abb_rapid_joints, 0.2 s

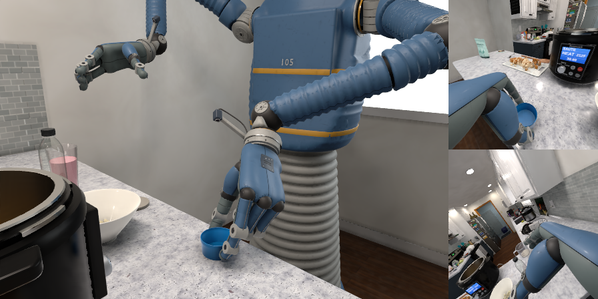R joints 141 38 4 127 -25 45 45, 718 -277 1274, 51 73 -46, 82 -57 2, 154, tips 26 -17 196, 37 167 199, 7 168 200, -22 168 194. L joints 73 39 75 96 25 73 -32, 786 261 943, 40 -25 -88, -54 -84 0, 49, tips 26 -22 198, 26 -122 200, 11 -72 101, -19 -69 90. Torso joints 475. Camera 1221 673 1306, -70 -66 -27, -68 73 0
T_ROB_R: MoveAbsJ [141.0,38.5,4.4,126.8,-25.5,44.9,44.9], vmax, fine, tool0;
T_ROB_R: g_MoveTo 153.6;
T_ROB_R: Set_thumb [26.3,-17.3,196.4];
T_ROB_R: Set_index [37.1,167.0,198.5];
T_ROB_R: Set_middle [7.0,167.8,199.6];
T_ROB_R: Set_ring [-22.1,168.4,193.7];
T_ROB_L: MoveAbsJ [73.1,38.7,75.1,96.4,24.6,73.0,-32.4], vmax, fine, tool0;
T_ROB_L: g_MoveTo 49.0;
T_ROB_L: Set_thumb [26.1,-21.9,198.2];
T_ROB_L: Set_index [26.1,-121.5,200.2];
T_ROB_L: Set_middle [10.8,-72.0,101.1];
T_ROB_L: Set_ring [-18.6,-68.5,89.9];
Set_torso [475.1];

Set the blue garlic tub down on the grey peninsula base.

T_ROB_L: MoveAbsJ [74.0,39.8,75.1,98.3,25.0,73.9,-32.5], vmax, fine, tool0;
T_ROB_L: g_MoveTo 63.7;
T_ROB_L: Set_thumb [26.1,-9.8,198.2];
T_ROB_L: Set_index [26.1,-136.6,200.2];
T_ROB_L: Set_middle [10.8,-70.5,109.6];
T_ROB_L: Set_ring [-18.6,-66.5,97.4];
